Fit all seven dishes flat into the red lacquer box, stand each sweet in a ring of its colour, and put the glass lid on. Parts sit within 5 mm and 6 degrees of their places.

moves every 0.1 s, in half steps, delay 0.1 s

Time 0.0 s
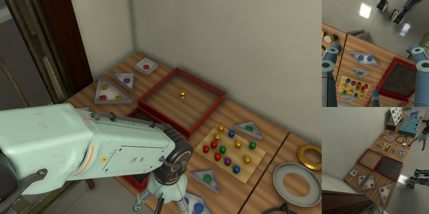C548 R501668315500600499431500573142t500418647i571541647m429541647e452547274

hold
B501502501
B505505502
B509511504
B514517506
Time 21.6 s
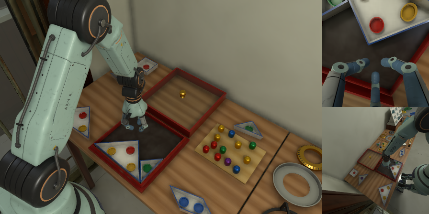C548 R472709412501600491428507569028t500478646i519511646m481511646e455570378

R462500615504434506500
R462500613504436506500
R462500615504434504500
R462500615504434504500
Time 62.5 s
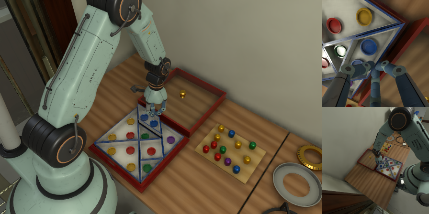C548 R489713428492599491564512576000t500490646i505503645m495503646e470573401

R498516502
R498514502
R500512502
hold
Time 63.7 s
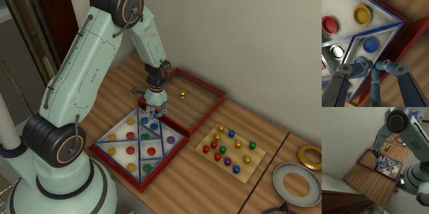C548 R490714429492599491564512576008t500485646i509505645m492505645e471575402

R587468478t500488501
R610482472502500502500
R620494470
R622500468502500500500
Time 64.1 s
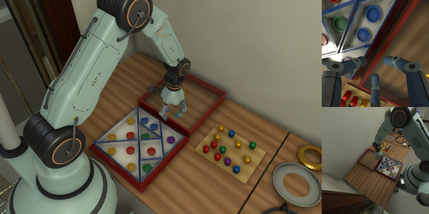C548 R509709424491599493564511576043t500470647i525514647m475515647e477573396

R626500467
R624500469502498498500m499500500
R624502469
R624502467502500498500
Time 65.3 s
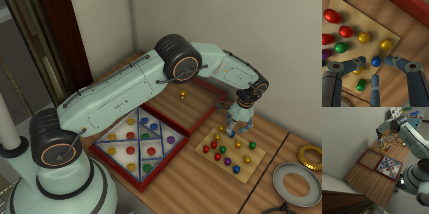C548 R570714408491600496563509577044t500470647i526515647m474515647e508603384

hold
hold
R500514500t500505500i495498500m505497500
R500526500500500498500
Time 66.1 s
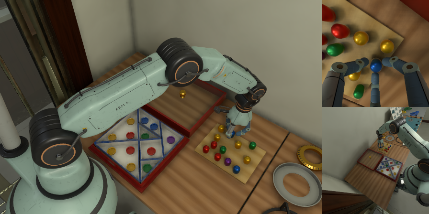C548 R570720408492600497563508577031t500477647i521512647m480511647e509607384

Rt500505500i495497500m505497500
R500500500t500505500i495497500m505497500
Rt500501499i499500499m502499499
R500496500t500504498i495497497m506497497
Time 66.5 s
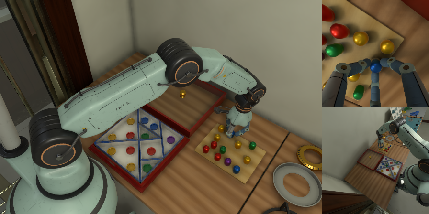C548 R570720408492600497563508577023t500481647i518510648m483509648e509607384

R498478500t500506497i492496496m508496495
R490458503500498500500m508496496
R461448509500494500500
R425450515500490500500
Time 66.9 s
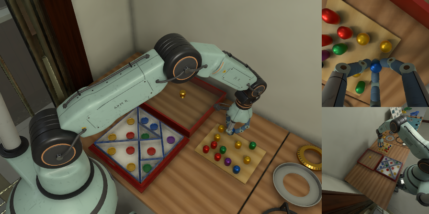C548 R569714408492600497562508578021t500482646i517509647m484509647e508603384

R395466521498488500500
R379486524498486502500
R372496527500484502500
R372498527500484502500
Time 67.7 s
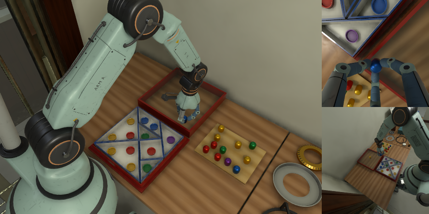C548 R517708419493600495544508589021t500482646i517509647m484509647e483575391

R373500525500484502500
R377502525500486500500
R387510524500486502500
R405522521500488502500
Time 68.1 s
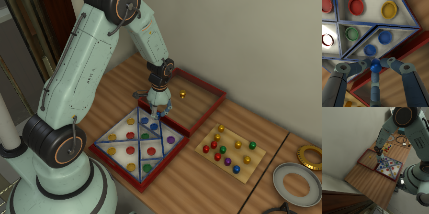C548 R490708424494600494534508594021t500482646i517509647m484509647e470569396

R441532512
R470536506500498502500
R490524503
hold
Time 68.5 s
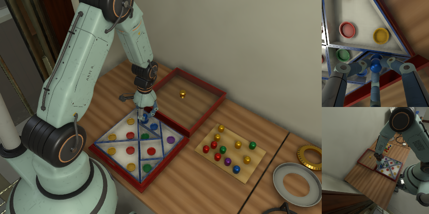C548 R479715426494600493529508595021t500482646i517509647m484509647e466571402

R500500500
hold
R502502500t500504499i494497498m505497498
R502510500t500501499i498499499m502499499
R502516500t500499500i501501500m499501500
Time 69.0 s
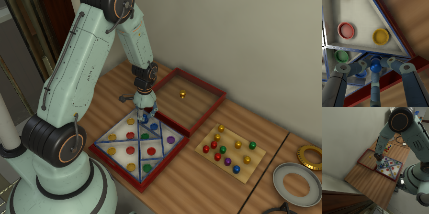C548 R479715426493600493529508595022t500482646i517509647m484509647e466572402

R500512500t500497500i503502500m497502500
R500502500t500495500i504502500m496502500
R504482500500498500500t500489500i509506500m489507500
R516466499t500488500i509506500m488508500
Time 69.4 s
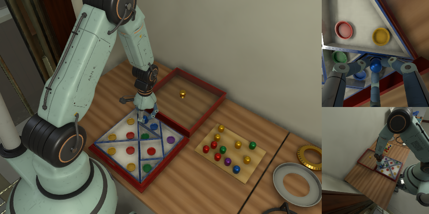C548 R479717426494600494530508595026t500479646i520511647m483509646e467573403

R552462492502496500500t500493500i505503500m492505500
R587470486502492498500t500499500i501500500m498501500
R609482482502488498500m501499500
R619494484502488498500
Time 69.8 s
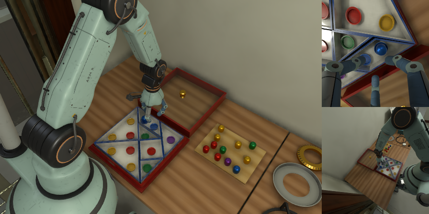C548 R490710425494600494526507596047t500469647i527515647m472516646e469570397

R623500483502488498500
R625500481504488496500
R623500481504488496500
R623500481504488496500
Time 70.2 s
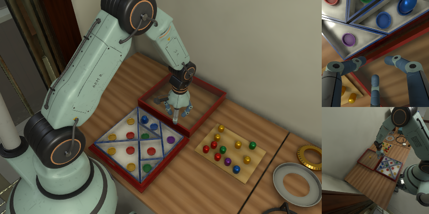C548 R516709421495600496517504598045t500470647i526515647m474515646e481574393

R623502483502488496500
R625502483502490496500
R617504482504490496500
R605510485504490496500
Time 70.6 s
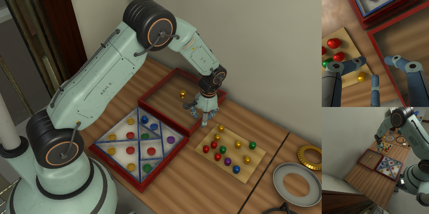C548 R543710417497600498509502600044t500470647i526515647m474515646e493583389

R573520489502492496500
R544524495
R518516499
R506506500
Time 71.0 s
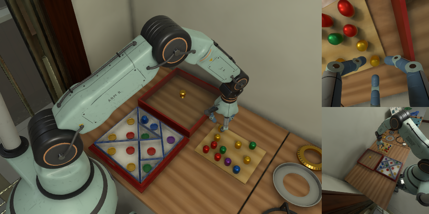C548 R560713415499600500503500600044t500470647i526515647m474515646e501593387

hold
hold
R498514502t500505500i495498500m504498500
R498528502
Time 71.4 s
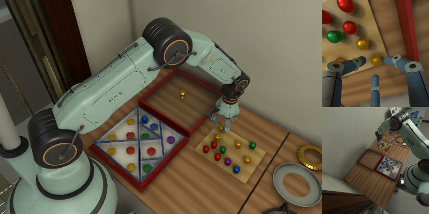C548 R561714415500600500503500600044t500470647i526515647m474515646e502594387

R498530500t500505500i495498500m504498500
R500524500t500505500i495497500m504498500
R500514500t500505500i495497500m504498500
Rt500505500i495497500m504498500
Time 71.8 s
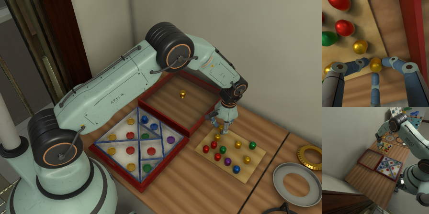C548 R561720415499600500503500600032t500477647i520512647m479513646e503597388

Rt500505500i495497500m504498500
Rt500505500i495497500m504498500
Rt500503500i497498500m504497500
R500498500t500503499i496497498m503498499
R498480500t500506497i492495495m507496496
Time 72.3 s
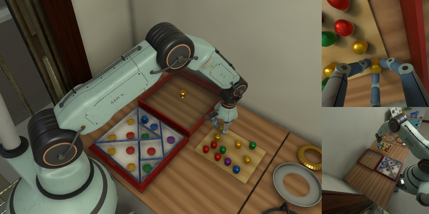C548 R561720415500600500503500600023t500482647i516510648m482511647e503598388

R494458500500498500500
R472440504500492500500
R444434506500486500500
R410450510500480500500i493496497
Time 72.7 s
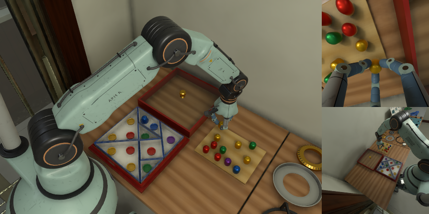C548 R558712415500600500501500600021t500482647i515509647m483510646e500591387

R389476512498476500500
R375492515498472500500
R373498515500470502500
R373500513500470502500
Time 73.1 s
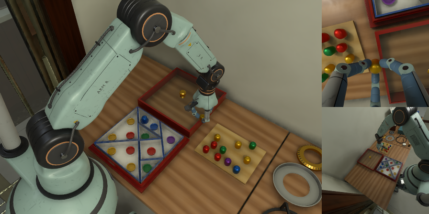C548 R535705418501600499483501599021t500482647i515509647m483510646e487576388

R371500513500470502500
R371500513500470502500
R375500515500472502500
R373500515500472502500
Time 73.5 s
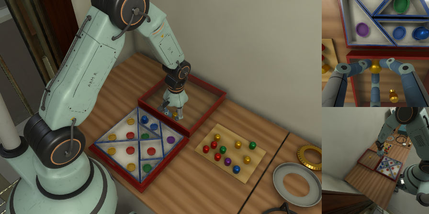C548 R508705421501600500461500592021t500482647i515509647m483510646e474568391

R373500513498470502500
R377502513498470502500
R381508514500472502500
R405524511500478502500
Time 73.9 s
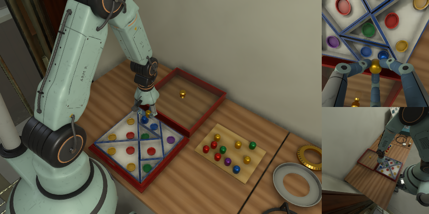C548 R480705423500600499442501581021t500482647i515509647m483510646e461563394

R430540509500484502500
R460546507
R484540503
R496524500
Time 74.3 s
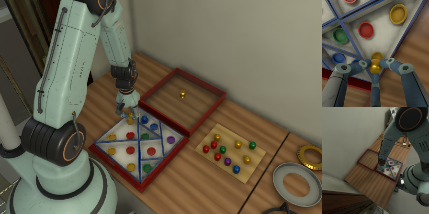C548 R464712425500600499432501573021t500482647i515509647m483510646e456566401

hold
R500500498502498500500
hold
R500500500500500500500
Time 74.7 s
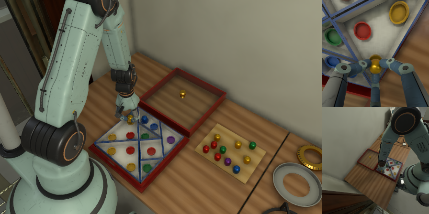C548 R464715425500600500432500573021t500482647i515509647m483510646e457568403

hold
R500502500t500504498i495497497m504498498
R500510500t500501499i498499499m501499499
R500516500t500499500i501501500m499500500
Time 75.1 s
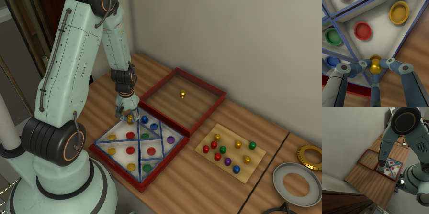C548 R464715425500600500432500573021t500482647i516509647m483510646e457568404

R498512500t500497500i503502500m497501500
R500500498t500495500i505502500m496503500
R504482496t500488500i510505500m490506500
R514466493t500491500m494504500
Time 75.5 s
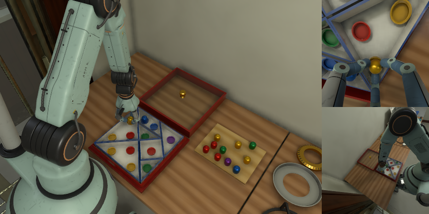C548 R463717425500600500432500573027t500479647i518511647m480511646e458570405

R541462477500504500500i506503500
R571468461500506500500i502501500
R595482447500506500500
R604494443498506500500
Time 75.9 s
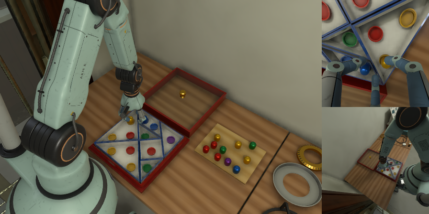C548 R472710420500600500434500575044t500470647i526515647m474515646e460564397

R606498443498508500500
R608500440500508498500
R608500438500506498500
R608502438498508498500
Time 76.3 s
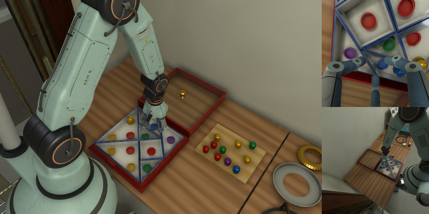C548 R494709408499600500438499578044t500470647i526515647m474515646e472565388

R606502441498508498500
R608502440498508498500
R606500441500508498500
R606500441500506498500
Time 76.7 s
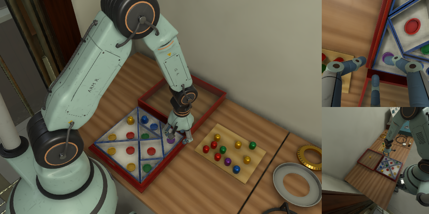C548 R517709395499600500442500582044t500470647i526515647m474515646e483568380

R606500441498506500500
R608502440498508500500
R608502440500508498500
R606502441500508498500
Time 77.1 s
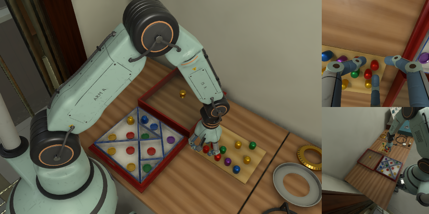C548 R541709382498600500447499585044t500470647i526515647m474515646e494574372

R600504443498508498500
R589508450498506498500
R564516464500504498500
R539522479
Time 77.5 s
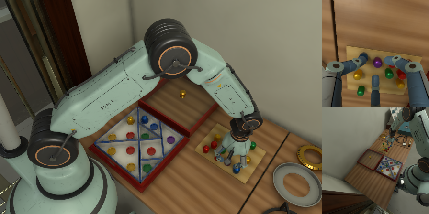C548 R562711370499600500451500587044t500470647i526515647m474515646e504584365

R517516491
hold
hold
hold
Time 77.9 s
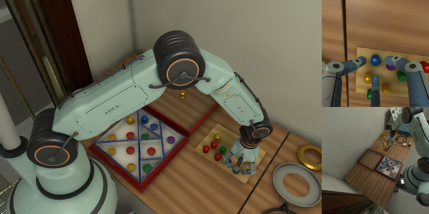C548 R567714367499600500452500588044t500470647i526515647m474515646e507588363

R502514502t500505500i495498500m503498500
R502526502500502500500
R500528500t500505500i495498500m503498500
R498524500t500505500i495497500m503498500
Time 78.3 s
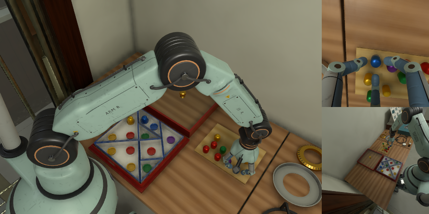C548 R568716367499600500453500588038t500474647i523514647m476514646e508590364

R500514500t500505500i496497500m503498500
Rt500505500i496497500m503498500
Rt500505500i495497500m503498500
Rt500505500i495497500m503498501
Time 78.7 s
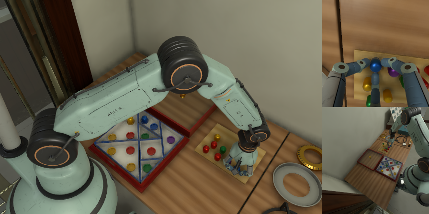C548 R568720367499600500453500588028t500480647i518511647m479512646e510592364

Rt500499500i499500500m503498501
R500498500t500499499m504498500
R500480500m505497500
R496460502t500502500i497498499m502499499
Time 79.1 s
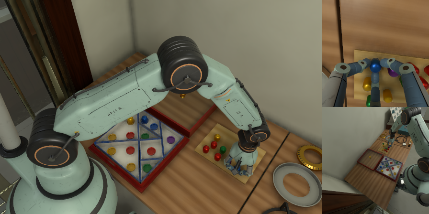C548 R568719367499600500453500588025t500480647i517511647m482510647e510592364

R477440516500498500500t500506499i492495497m506497497
R454434529500496500500t500507498i490494496m507496496
R429450547500492500500
R410476558498490500500i492495496
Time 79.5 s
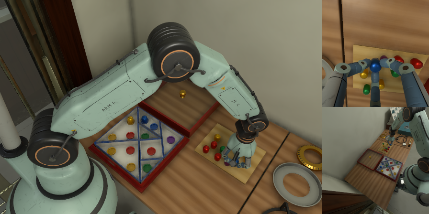C548 R563708370500600500452500588022t500481647i516510647m483509647e503582365

R398490567498490502500t500504498i495497497m505498498
R397496569500490502500
R395500569502490502500t500505498i494496497
R394500567500492502500i493496497m506497497
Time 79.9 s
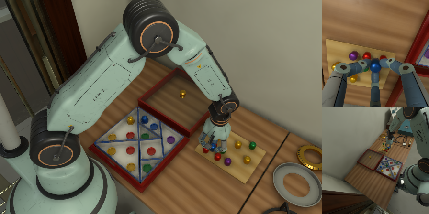C548 R542704384500600499445501584022t500481647i516510647m483509647e491572373

R396500567500492502500t500506498i492496497m507496497
R396500567500490500500
R396500567502490500500
R396500567502490502500
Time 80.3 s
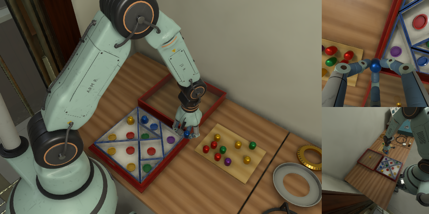C548 R519704399500600499440501580021t500482647i516510647m484509647e480566380

R398504567500490502500
R404510563500492502500
R421524552500494502500
R444538536500494502500
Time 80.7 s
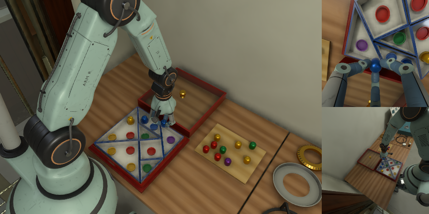C548 R497705413501600499434501575021t500482647i516510647m484509647e470564388

R469544520
R488540507
R498524500t500505498i493496497m505497498
R500506500502500500500t500504498i494497497m504498498
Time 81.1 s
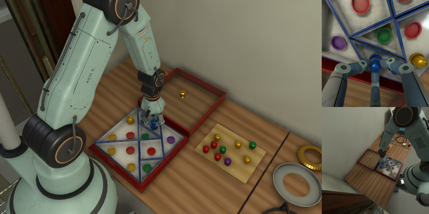C548 R489714418500600498432501573021t500482647i516510647m484509647e470569396

R500500500
hold
R502502500t500503498i496497498m504498498
R502508500t500501500i499499500m501499500
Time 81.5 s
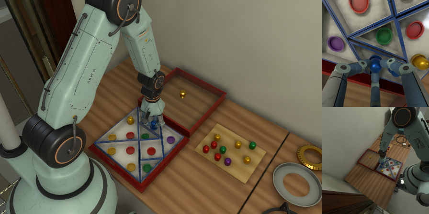C548 R489715418500600499432501573022t500482646i516510647m483510647e471570396

R500514500t500499500i501500500m499501500
R500512500t500497500i503502500m497502500
R502502498t500495500i504503500m496503500
R506482496t500489500i510506499m488506500
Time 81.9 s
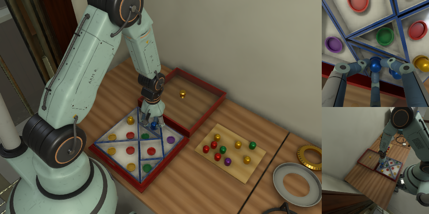C548 R489717418500600499432500573024t500480647i518511647m483510646e472571398

R515464491t500491500i508504499m487507500
R544462475500502500500t500492500m493504500
R575470455500504500500t500498500i502500500m499501500
R600482441500506500500
